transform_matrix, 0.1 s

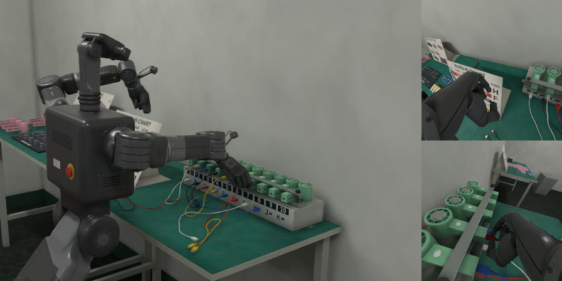R 606 -42 100, 42 -6 -90, -8 -100 3, 1, tips 16 35 106, 18 58 109, 7 45 63, -10 43 56, -22 42 51. L 471 427 322, 15 -26 -95, -65 -75 10, 13, tips 17 -27 107, 17 -67 108, 7 -43 74, -10 -40 66, -22 -40 59. Base. Camera -710 -1482 776, 60 76 -25, 79 -62 1
right matrix: 0.903 -0.079 0.422 0.606 -0.060 -0.997 -0.058 -0.042 0.425 0.027 -0.905 0.100; gripper: 0.001; thumb: 0.016 0.035 0.106; index: 0.018 0.058 0.109; middle: 0.007 0.045 0.063; ring: -0.010 0.043 0.056; little: -0.022 0.042 0.051
left matrix: 0.744 -0.651 0.146 0.471 -0.607 -0.752 -0.258 0.427 0.278 0.104 -0.955 0.322; gripper: 0.013; thumb: 0.017 -0.027 0.107; index: 0.017 -0.067 0.108; middle: 0.007 -0.043 0.074; ring: -0.010 -0.040 0.066; little: -0.022 -0.040 0.059
base: 0.000 0.000 0.000

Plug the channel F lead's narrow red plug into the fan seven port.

right matrix: 0.896 -0.120 0.427 0.613 -0.095 -0.992 -0.080 -0.043 0.433 0.032 -0.901 0.102; gripper: 0.000; thumb: 0.022 0.056 0.093; index: 0.023 0.037 0.093; little: -0.021 0.042 0.051
left matrix: 0.745 -0.651 0.144 0.472 -0.607 -0.751 -0.259 0.427 0.277 0.105 -0.955 0.321; thumb: 0.016 -0.027 0.106; little: -0.021 -0.040 0.059
